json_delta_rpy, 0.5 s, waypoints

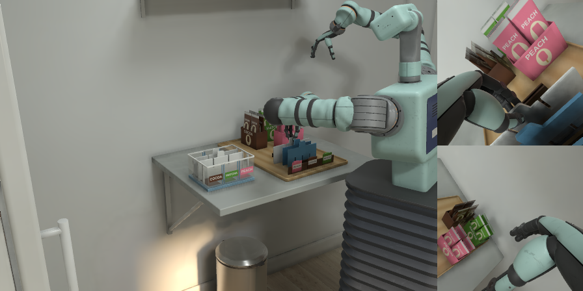R 479 -265 415, 0 0 -100, 100 -7 0, 81, tips 13 -10 103, 18 89 104, 3 90 105. L 504 -84 102, 5 -1 -100, -95 30 -5, 7, tips 13 -29 104, 20 -50 105, 6 -49 105. Base. Camera -437 1459 701, 62 -71 -33, -76 -65 -2

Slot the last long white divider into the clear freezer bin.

{"right": {"position": {"x": 0.0, "y": 0.3, "z": 0.2}}, "left": {"position": {"x": 0.0, "y": 0.3, "z": -5.0}, "grip": 0.00, "thumb": {"thumb_x": 0.0, "thumb_y": -6.3, "thumb_z": -1.6}, "index": {"index_x": -0.3, "index_y": 5.2, "index_z": -1.1}, "middle": {"middle_x": -0.5, "middle_y": 4.7, "middle_z": -0.4}}}
